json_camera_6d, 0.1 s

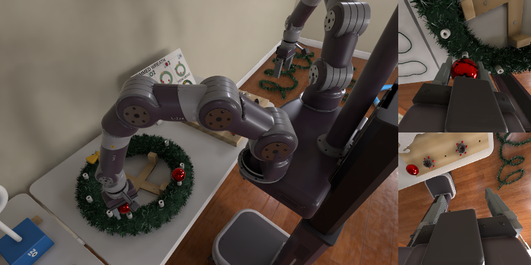R 403 -301 1155, 0 72 70, 67 -51 53, 94. L -253 268 823, 0 72 70, 81 -41 42, 56. Base. Camera 1652, 0 -72 -70
{"right": {"position": [0.403, -0.301, 1.155], "rotation": [-0.741, -0.469, 0.481, 0.672, -0.514, 0.534], "gripper": 0.094}, "left": {"position": [-0.253, 0.268, 0.823], "rotation": [-0.587, -0.563, 0.581, 0.810, -0.410, 0.421], "gripper": 0.056}, "base": [0.000, 0.000, 0.000]}

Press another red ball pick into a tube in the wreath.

{"right": {"position": [0.403, -0.301, 1.155], "rotation": [-0.741, -0.469, 0.482, 0.672, -0.514, 0.534], "gripper": 0.094}, "left": {"position": [-0.253, 0.270, 0.825], "rotation": [-0.587, -0.562, 0.582, 0.809, -0.409, 0.422], "gripper": 0.046}, "base": [0.000, 0.000, 0.001]}
